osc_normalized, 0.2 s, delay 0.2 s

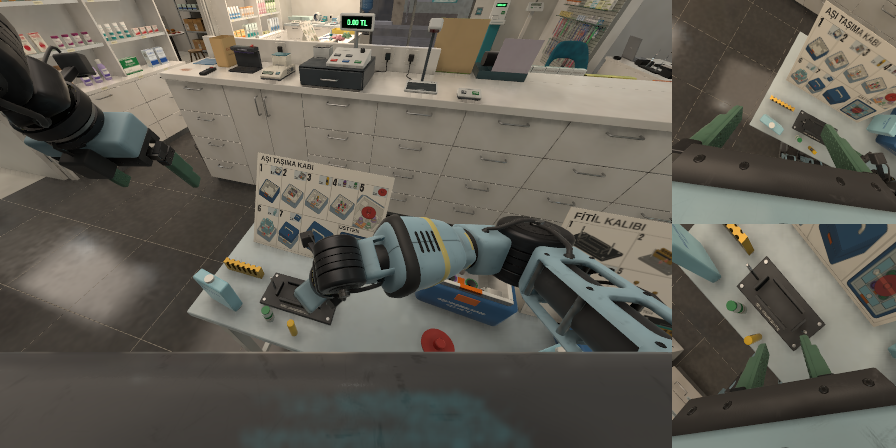R 324 43 142, 23 23 -95, 70 -71 0, 44. L 405 299 397, 42 0 -91, -1 -100 0, 110. Base. Head 0 47. Camera 95 0 619, 68 0 -73, 0 -100 0

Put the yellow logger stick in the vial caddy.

[-0.072, 0.117, -0.101, -0.004, 0.002, -0.015, 0.19, 0.000, 0.000, 0.000, 0.000, 0.000, 0.000, -1.00, 0.000, 0.000, 0.000, 0.000, 0.000]
